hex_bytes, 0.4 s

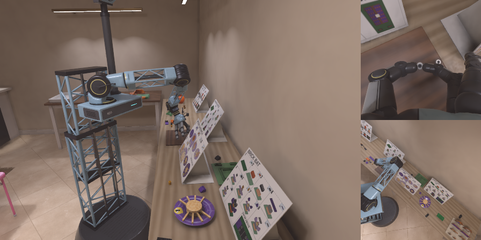R 40 724 1646, 44 82 -36, -49 -12 -86, 10, tips 0 -20 158, 30 110 168, 0 13 160, -30 110 168. Base. Camera 792, -1 34 94, 100 2 0

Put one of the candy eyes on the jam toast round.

9C49AE6857F982184EFFF800800800800800800800800800800800800800800800
